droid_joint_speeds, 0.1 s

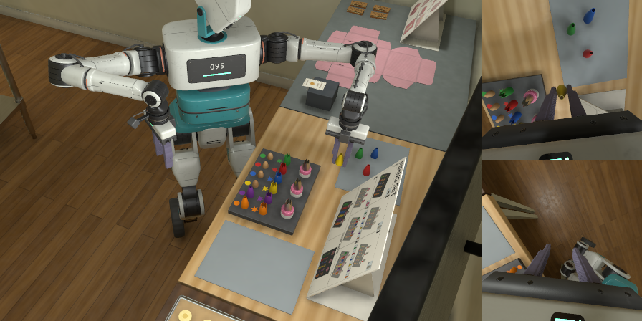R joints 124 52 -109 118 -68 88 132, 381 -220 175, 0 0 -100, -94 -34 0, 57. L joints 99 68 -95 101 94 -93 -2, 446 374 104, 1 0 -100, 58 81 1, 27. Torso joints 294. Base. Camera 1446 -227 1223, -68 17 -71, 22 98 2

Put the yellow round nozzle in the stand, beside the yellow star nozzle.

[0.01, 0.00, 0.00, 0.00, 0.01, 0.01, 0.00, 0.55, 0.28, -0.41, -0.21, 0.26, 0.21, 0.06, 0.65, 1.00, -0.003, 0.000, 0.000, 0.00]
